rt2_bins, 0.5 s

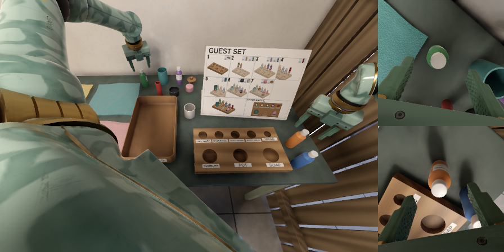R 618 -95 945, -1 0 -100, 0 -100 0, 69. L 453 681 948, 10 24 -97, 93 -38 0, 71. Base. Head 42 55. Camera 125 49 1350, 43 39 -82, 67 -74 0

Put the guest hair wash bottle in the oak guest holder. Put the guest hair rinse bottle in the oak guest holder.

0 129 129 102 127 128 128 104 129 134 102 128 128 128 100 128 128 128 128 128
